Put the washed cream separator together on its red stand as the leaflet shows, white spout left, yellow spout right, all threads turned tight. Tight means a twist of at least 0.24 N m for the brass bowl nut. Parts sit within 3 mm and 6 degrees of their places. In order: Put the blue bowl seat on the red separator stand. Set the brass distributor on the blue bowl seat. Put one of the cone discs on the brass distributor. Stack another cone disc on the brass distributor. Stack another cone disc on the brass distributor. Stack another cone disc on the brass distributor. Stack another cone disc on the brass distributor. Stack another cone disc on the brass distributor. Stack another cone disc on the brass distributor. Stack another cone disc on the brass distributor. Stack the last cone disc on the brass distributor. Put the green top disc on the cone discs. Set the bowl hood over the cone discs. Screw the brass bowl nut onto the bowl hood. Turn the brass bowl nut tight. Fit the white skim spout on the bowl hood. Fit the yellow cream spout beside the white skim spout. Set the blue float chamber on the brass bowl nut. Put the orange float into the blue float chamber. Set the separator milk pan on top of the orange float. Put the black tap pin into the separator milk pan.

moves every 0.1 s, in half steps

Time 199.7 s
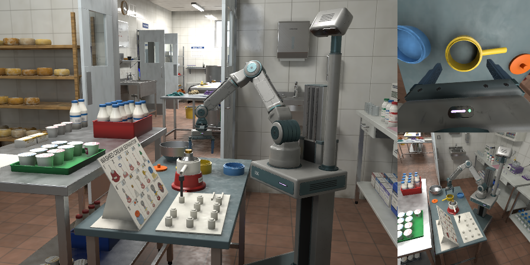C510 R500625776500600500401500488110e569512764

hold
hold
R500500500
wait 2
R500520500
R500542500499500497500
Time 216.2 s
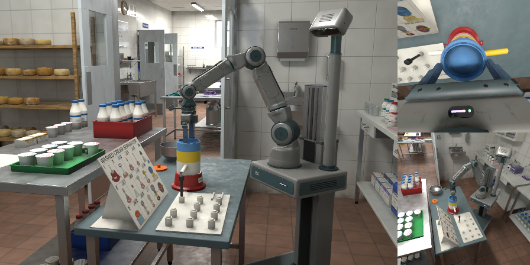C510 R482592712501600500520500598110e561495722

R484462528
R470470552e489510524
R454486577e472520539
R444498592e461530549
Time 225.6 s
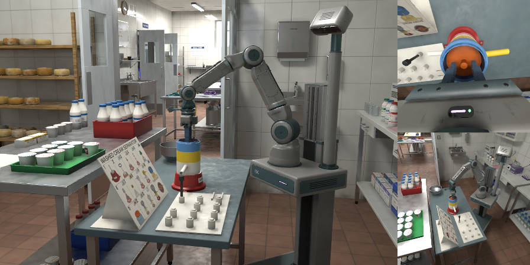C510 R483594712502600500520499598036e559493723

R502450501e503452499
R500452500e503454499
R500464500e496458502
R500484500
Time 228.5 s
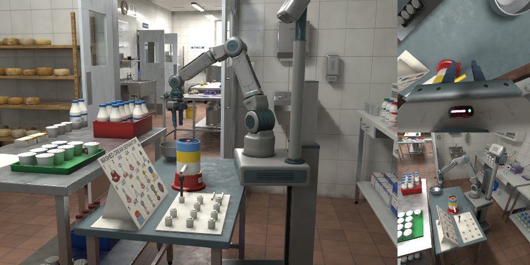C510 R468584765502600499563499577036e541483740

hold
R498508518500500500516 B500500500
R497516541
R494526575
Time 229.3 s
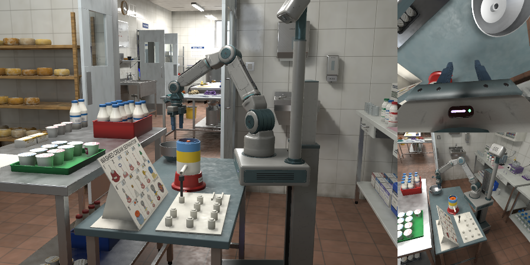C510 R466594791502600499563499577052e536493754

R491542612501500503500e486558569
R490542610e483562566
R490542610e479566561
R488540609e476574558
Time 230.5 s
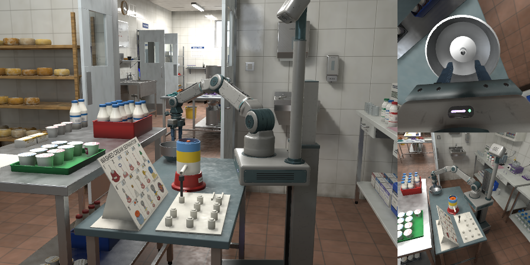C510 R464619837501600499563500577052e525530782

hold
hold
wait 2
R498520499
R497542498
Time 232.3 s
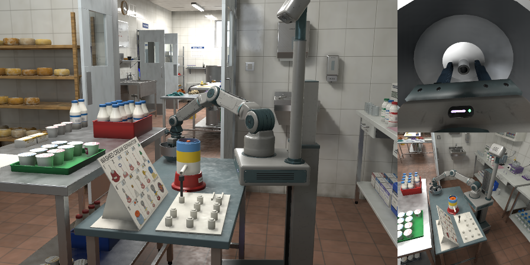C510 R463648837501600500563499578052e521546786

R500500500500500500460
R500500500500500500460
R500500500502500501475
hold
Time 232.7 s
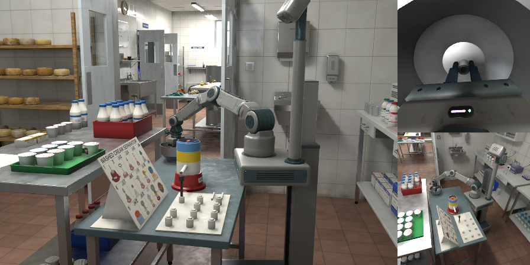C510 R463648837501600500563499578025e521546786

hold
R500500500
R500500500500500500500
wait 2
R500478500
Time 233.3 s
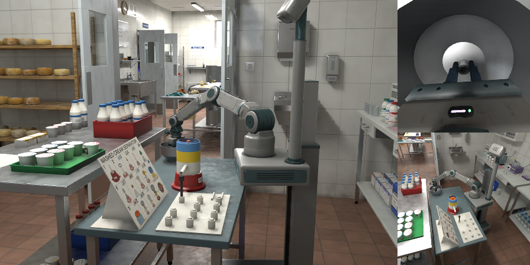C510 R463648837501600500563499578025e521546786

R501454496
R503422481
R509406458
R511402436
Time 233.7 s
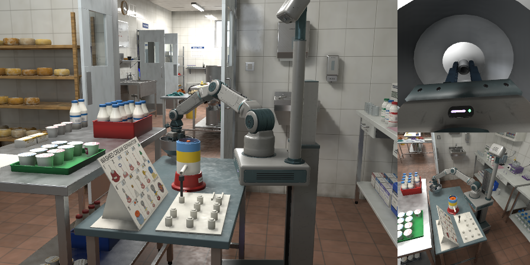C510 R464636833501600500563499577025e523535783

R515412419
R517424408
R519428402e532408452
R520430401e533414450
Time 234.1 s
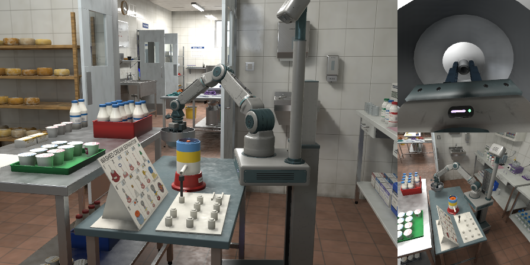C510 R466620816501600500563499577025e529514774

R520432401
R518434399
R518436397
R519438395
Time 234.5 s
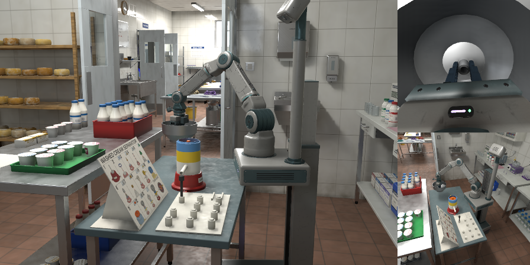C510 R470607796501600500563499577025e535498761

R519442395
R518446392
R519448391e532450430
R520452389e533454428
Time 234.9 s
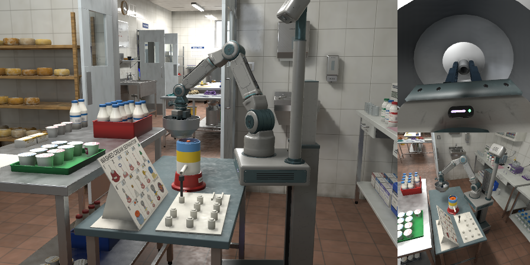C510 R473596775500600500563500577025e540487747

R520456389e531458427
R520462386e529462423
R521466384e529468423
R521470384
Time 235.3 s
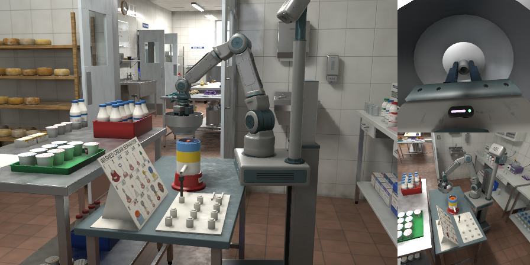C510 R476588753500600500563500577025e546479731

R521472384
R519476383
R521478384
R520482386
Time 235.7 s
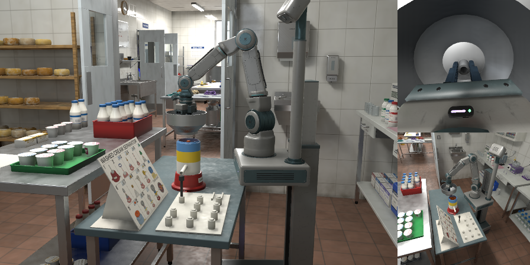C510 R480583730500600500564500577025e552474716

R520488393
R515502419
R508514448
R503520478
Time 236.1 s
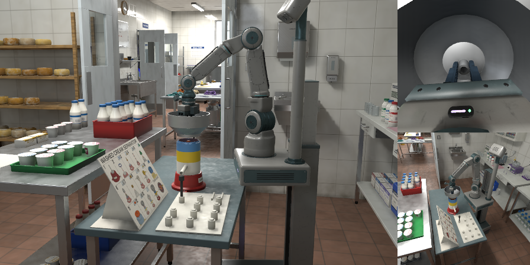C510 R483583713500600500563500577025e555473709

R500514493
R501506498
hold
hold
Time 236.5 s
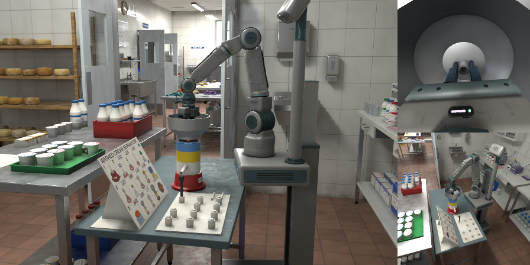C510 R483585711501600499563500577025e554474710

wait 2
R500508500
R500516500
R500520500
R499516502
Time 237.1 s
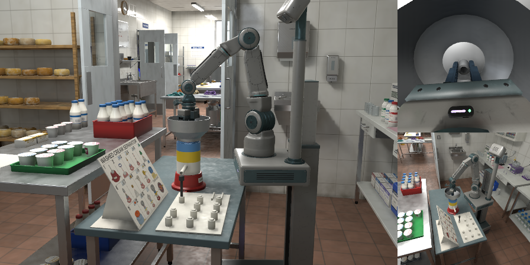C510 R483588711501600500563500577025e552474712

R500510500
R500508500
hold
hold
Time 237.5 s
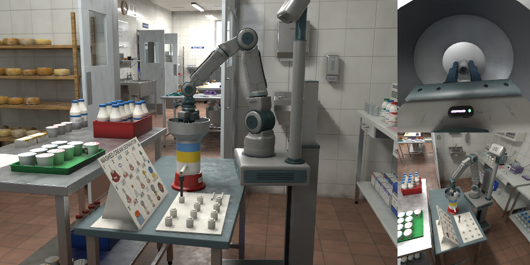C510 R483590711500600500563500577025e551474714

hold
R500500500500500500527
hold
hold
hold
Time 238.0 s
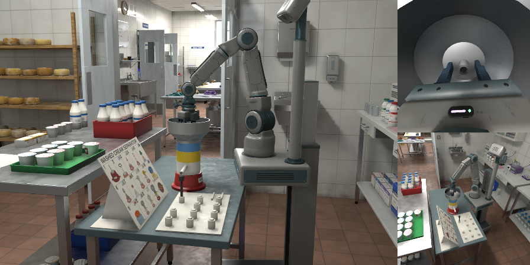C510 R483590711500600499563500577052e551474714

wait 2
R500480500
R500456500
R501424496
R500404488
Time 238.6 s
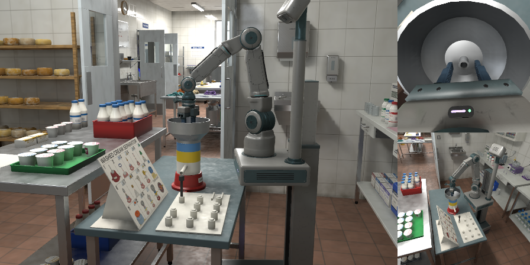C510 R483584711500600499563500577052e556473708

R496398469501498498500
R495404449501496498500
R493426433e526502460
R495448432500498500500
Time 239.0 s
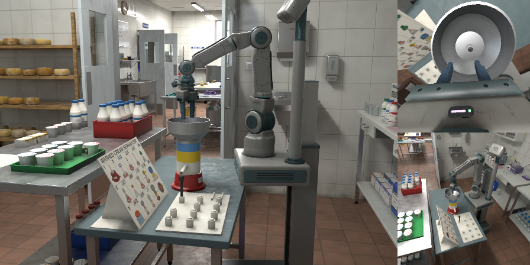C510 R482563703500600500562500579052e564473698

R496472437498498499500
R495482439498496499500
R492492425
R490500402500496500500
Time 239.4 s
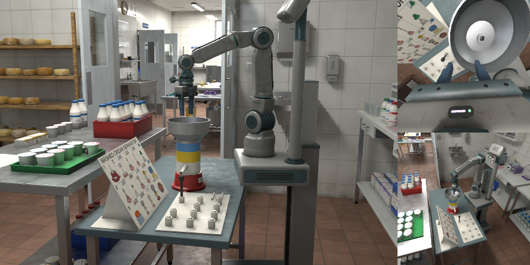C510 R480558689501600500561500580052e564473697

R489516392500494500500
R490528398
R492534418499496502500
R494532436
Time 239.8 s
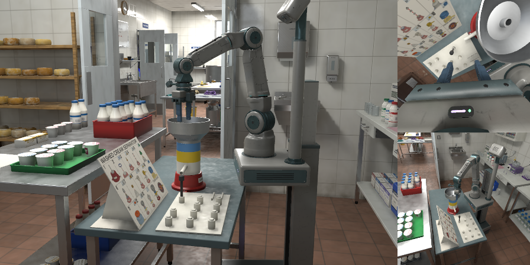C510 R478562671501600500558499581052e552474707

R496538447499498502500
R496552447497496501500
R494574448498496499500
R495592449500496500500
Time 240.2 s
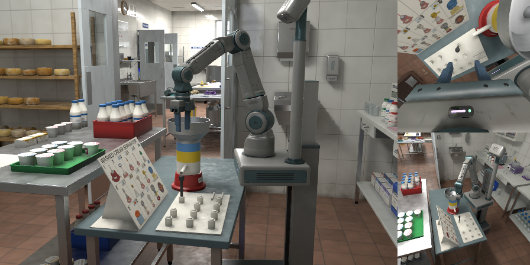C510 R477574659501600500556500583052e537478711

R495606456500496500500
R498612467499494502500e411540490
R498612482e418542487
R498608489499496502500e428542482
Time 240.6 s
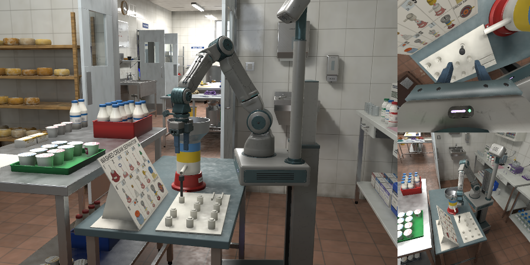C510 R476593652501600500554499584052e519486709

R500590493
R501566496
R500538500
R500520500
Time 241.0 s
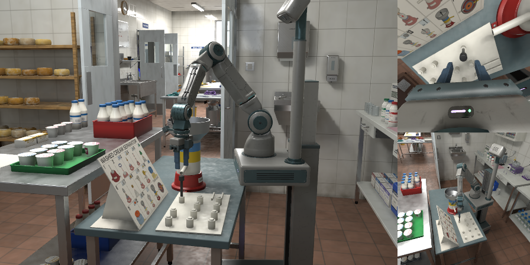C510 R476611651501600500553499585052e510492705

hold
hold
hold
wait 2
R499520502498500499494
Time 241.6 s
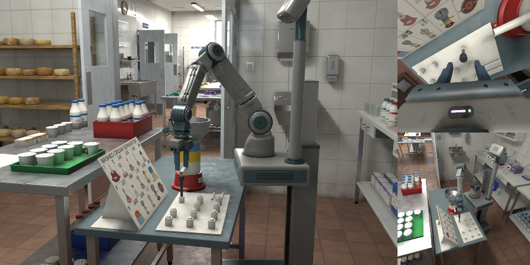C510 R476612651500600500553499585052e510492705

R497542501
R497558501
R498556499
R502540501e476522489
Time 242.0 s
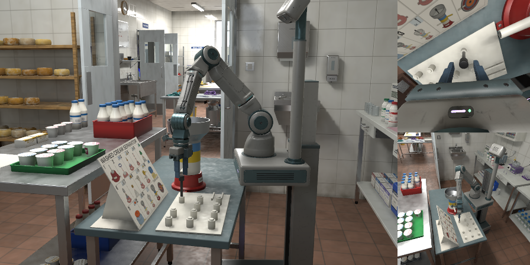C510 R476621651501600500553500585046e504496702

R500522500
R500508500
R500502500
hold
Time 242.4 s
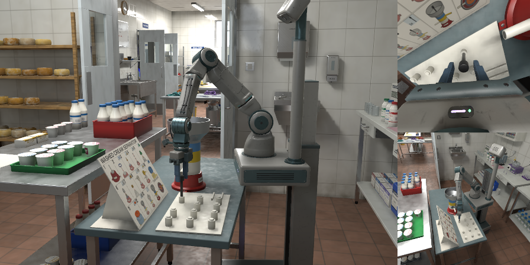C510 R476624651501600500553500585046e503498702

hold
hold
R500500500500500500470
hold
hold
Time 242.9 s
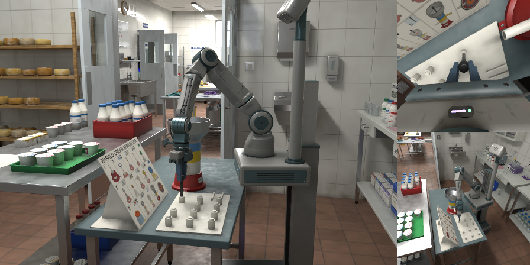C510 R476624651501600500553500585022e503498702

hold
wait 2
R500480500500500500490
R500456500
R500424500
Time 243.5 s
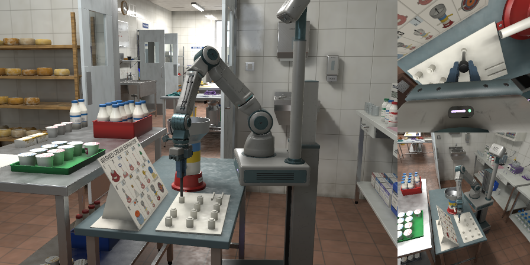C510 R476619651501600500553500585022e505496703

R501402503
R501388503e563454532
R501384503e564458530
R499384504e566460524
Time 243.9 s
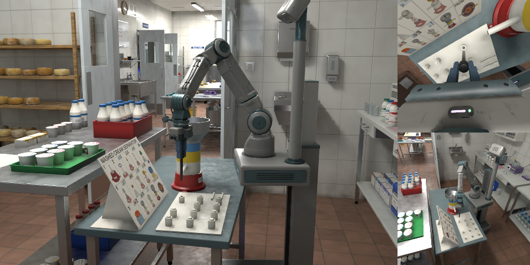C510 R476596651501600499553500585022e517487709

R500384507e569462514
R502384511e572464511
R501384513e573468505
R502386518e572472499
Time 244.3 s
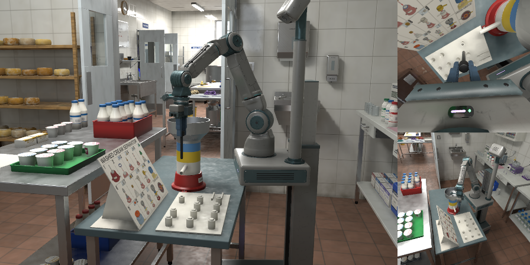C510 R476573653501600499553501585022e532480711

R502386523e573474495
R502388530
R504392538
R504408545
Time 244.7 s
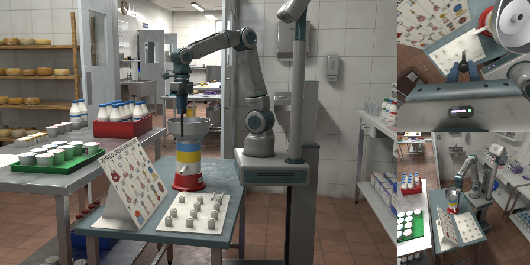C510 R477551660500600498553501585022e547475708

R503426550
R504448548
R504462548
R506466564
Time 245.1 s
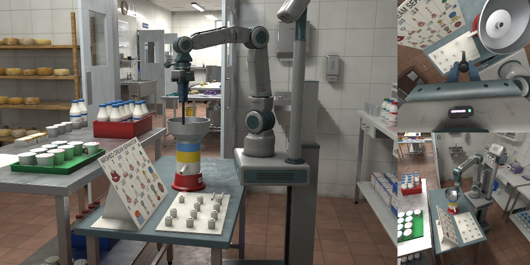C510 R478541668500600498553501585022e559473701

R507464588
R510470605
R510482612e532504466
R511502615e517504478
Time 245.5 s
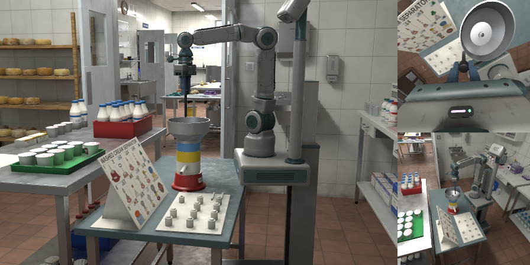C510 R480535690500600498553502585022e568473693

R509520614e507502490
R510536605
R508544589
R506552557
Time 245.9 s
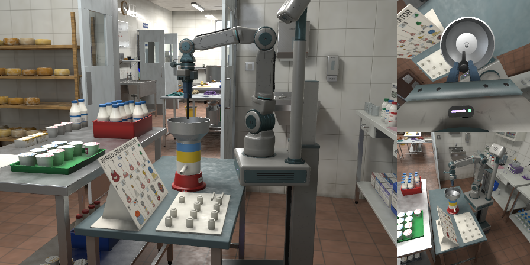C510 R482542710500600498553501585022e569473692

R503558528
R500558507
R499554502
R500538500
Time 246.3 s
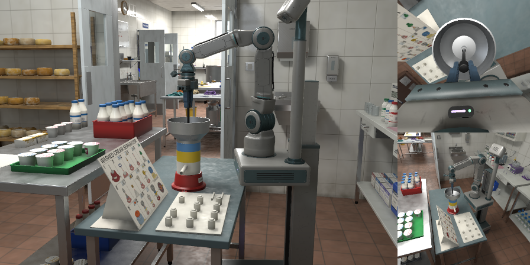C510 R482552712501600499553501585022e567473695

R500520500
R500506500
R500502500
hold
hold
